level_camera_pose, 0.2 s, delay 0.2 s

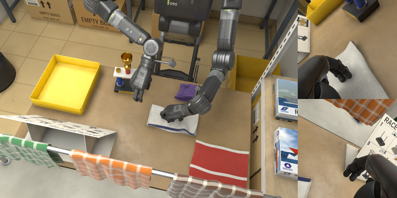R -14 985 659, 0 100 0, -49 0 -87, 57, tips 15 11 125, 24 83 125, 6 83 125, -10 40 66, -21 39 60. L 129 1154 627, -2 100 0, 97 2 -22, 58, tips 15 -9 124, 24 -81 126, 6 -82 125, -10 -40 66, -22 -39 59. Base. Camera 1173, 1 84 54, 100 -1 0
R496746415500600500451500413057t500500500i500500500m500500500r500500500l500500500 L532788407498600500597502478058t500500500i500500500m500500500r500500500l500500500 B500500500

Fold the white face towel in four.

L533789407498600501597502478045t500494500i500508500m500508500l501499500
